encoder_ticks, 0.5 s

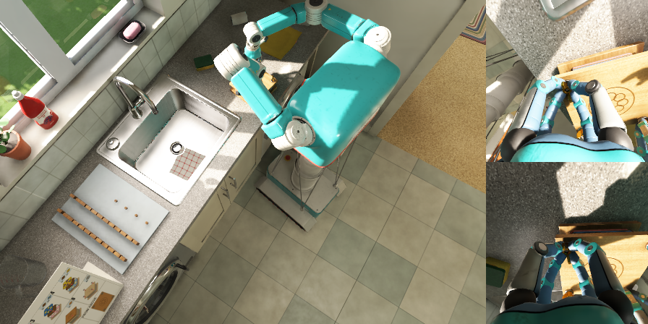R joints 80 23 -76 74 83 -84 -66, 495 -41 84, 1 0 -100, -68 73 -1, 8, tips 0 -11 123, 11 0 124, 0 10 123, -10 0 122. L joints 121 26 -129 114 -69 32 116, 358 93 83, 1 0 -100, 87 49 0, 8, tips 0 10 123, 12 0 123, 0 -11 123, -12 0 123. Torso joints 553. Base. Camera -202 727 1438, 26 -24 -93, -73 -68 -3
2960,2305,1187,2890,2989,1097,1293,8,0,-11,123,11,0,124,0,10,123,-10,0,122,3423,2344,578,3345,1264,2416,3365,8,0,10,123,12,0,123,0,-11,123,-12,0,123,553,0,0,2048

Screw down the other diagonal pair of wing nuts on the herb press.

2959,2305,1189,2891,2989,1094,1289,0,0,10,109,-20,0,98,1,-19,101,17,0,102,3422,2342,579,3344,1264,2416,3368,0,0,-11,109,-19,0,100,0,18,100,17,0,100,553,0,0,2048
